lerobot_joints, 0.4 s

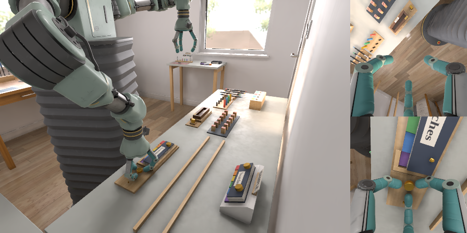R joints 64 54 -124 116 -154 62 -73, 290 -290 10, 0 0 -100, 77 -63 0, 32, tips 0 -24 132, 21 12 133, -21 12 133. L joints 105 59 -101 123 -116 106 -99, 405 281 355, 0 0 -100, -62 -78 0, 75, tips 0 46 146, 39 -23 146, -39 -23 146. Torso joints 486. Base. Camera 485 -775 460, -12 90 -43, 99 12 -3
{"right_j1.pos": 64.1, "right_j2.pos": 53.7, "right_j3.pos": -124.4, "right_j4.pos": 116.3, "right_j5.pos": -153.8, "right_j6.pos": 61.8, "right_j7.pos": -73.0, "right_grip.pos": 22, "right_thumb_x.pos": 0.0, "right_thumb_y.pos": -24.0, "right_thumb_z.pos": 132.2, "right_index_x.pos": 20.9, "right_index_y.pos": 11.8, "right_index_z.pos": 132.8, "right_middle_x.pos": -20.8, "right_middle_y.pos": 11.6, "right_middle_z.pos": 132.7, "left_j1.pos": 105.4, "left_j2.pos": 59.1, "left_j3.pos": -101.4, "left_j4.pos": 123.1, "left_j5.pos": -116.3, "left_j6.pos": 105.6, "left_j7.pos": -98.9, "left_grip.pos": 53, "left_thumb_x.pos": 0.0, "left_thumb_y.pos": 45.6, "left_thumb_z.pos": 146.3, "left_index_x.pos": 39.4, "left_index_y.pos": -22.7, "left_index_z.pos": 146.3, "left_middle_x.pos": -39.5, "left_middle_y.pos": -22.8, "left_middle_z.pos": 146.2, "t1.pos": 485.9, "forward.pos": 0.0, "left.pos": 0.0, "turn_left.pos": 0.0}

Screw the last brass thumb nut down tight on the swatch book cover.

{"right_j1.pos": 64.1, "right_j2.pos": 53.8, "right_j3.pos": -124.4, "right_j4.pos": 116.3, "right_j5.pos": -153.9, "right_j6.pos": 61.8, "right_j7.pos": -73.0, "right_grip.pos": 13, "right_thumb_x.pos": 0.0, "right_thumb_y.pos": -17.2, "right_thumb_z.pos": 133.0, "right_index_x.pos": 13.5, "right_index_y.pos": 7.7, "right_index_z.pos": 132.9, "right_middle_x.pos": -13.4, "right_middle_y.pos": 7.5, "right_middle_z.pos": 132.9, "left_j1.pos": 105.4, "left_j2.pos": 59.1, "left_j3.pos": -101.4, "left_j4.pos": 123.1, "left_j5.pos": -116.3, "left_j6.pos": 105.6, "left_j7.pos": -98.9, "left_grip.pos": 53, "left_thumb_x.pos": 0.0, "left_thumb_y.pos": 46.0, "left_thumb_z.pos": 146.3, "left_index_x.pos": 40.0, "left_index_y.pos": -22.9, "left_index_z.pos": 146.3, "left_middle_x.pos": -40.1, "left_middle_y.pos": -22.9, "left_middle_z.pos": 146.3, "t1.pos": 485.9, "forward.pos": 0.0, "left.pos": 0.1, "turn_left.pos": 0.0}
